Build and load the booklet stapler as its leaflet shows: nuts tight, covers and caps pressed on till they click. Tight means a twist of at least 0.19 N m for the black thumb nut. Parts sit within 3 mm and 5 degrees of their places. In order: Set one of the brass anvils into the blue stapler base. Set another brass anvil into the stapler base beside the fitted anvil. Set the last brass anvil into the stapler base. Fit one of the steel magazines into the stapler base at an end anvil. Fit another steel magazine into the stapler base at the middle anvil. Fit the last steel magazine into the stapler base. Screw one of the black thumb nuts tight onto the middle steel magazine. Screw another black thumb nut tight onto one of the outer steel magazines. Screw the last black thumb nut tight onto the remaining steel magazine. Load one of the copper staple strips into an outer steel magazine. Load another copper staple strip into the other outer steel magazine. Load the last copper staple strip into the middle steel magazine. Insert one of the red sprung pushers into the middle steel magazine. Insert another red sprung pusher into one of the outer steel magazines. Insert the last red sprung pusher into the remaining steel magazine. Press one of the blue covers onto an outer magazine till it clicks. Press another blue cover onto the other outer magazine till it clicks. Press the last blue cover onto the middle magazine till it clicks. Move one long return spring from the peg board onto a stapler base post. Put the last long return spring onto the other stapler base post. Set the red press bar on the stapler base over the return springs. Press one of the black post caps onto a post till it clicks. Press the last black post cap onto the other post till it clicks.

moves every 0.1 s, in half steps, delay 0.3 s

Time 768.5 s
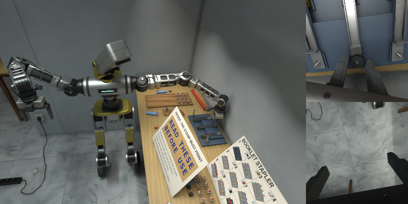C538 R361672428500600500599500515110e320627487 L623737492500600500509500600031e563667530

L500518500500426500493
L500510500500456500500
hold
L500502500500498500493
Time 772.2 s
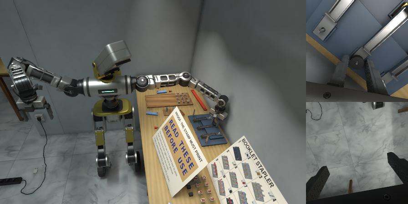C538 R361672428500600500599500515110e320627487 L623739493500600500430500572025e563667529

L500502500501532499500
L500502500500562500500
L500502500500584500500
L500504500500598500500
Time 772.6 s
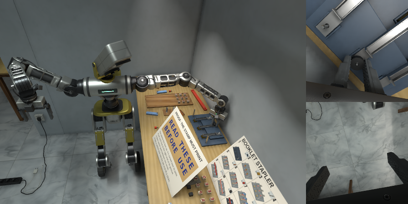C538 R361672428500600500599500515110e320627487 L623739493500600500426500568024e563667529

L500504500500602500500
L500504500500600500500
L500504500500590500500
L500502500500574500510
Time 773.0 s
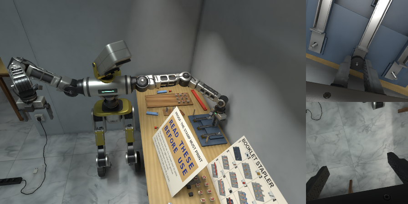C538 R361672428500600500599500515110e320627487 L623739493500600500476500597023e563667529

L500502500500544500508
L500500500500512500500
L500492500500472500500
L500486500500440500500e500502508
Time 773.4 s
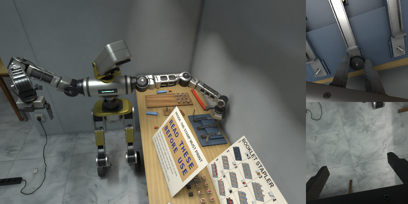C538 R361672428500600500599500515110e320627487 L623740493500600500541500591033e563667529

L500486500500418500500
L500490500500404500500
L500498500500400500500
L500506500500402500500
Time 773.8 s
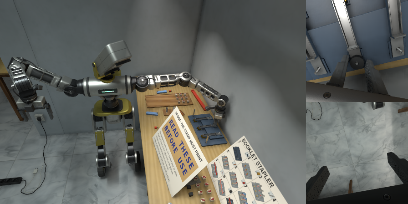C538 R361672428500600500599500515110e320627487 L623738493500600500526500597031e563668530

L500514500500410500500
L500516500500426500493
L500510500500458500500
L500504500500486500500
